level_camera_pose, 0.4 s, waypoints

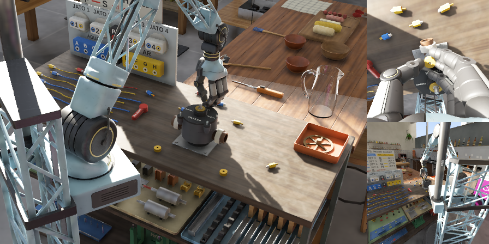R 134 1040 1707, 0 100 0, 69 0 -72, 22, tips 0 -19 175, 30 11 176, 0 26 179, -30 11 175. Base. Camera 2010, 2 56 83, 100 -4 0
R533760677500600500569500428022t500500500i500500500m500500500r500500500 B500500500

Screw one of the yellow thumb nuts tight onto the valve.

R534760677500600500551500414006t500511496m500484495
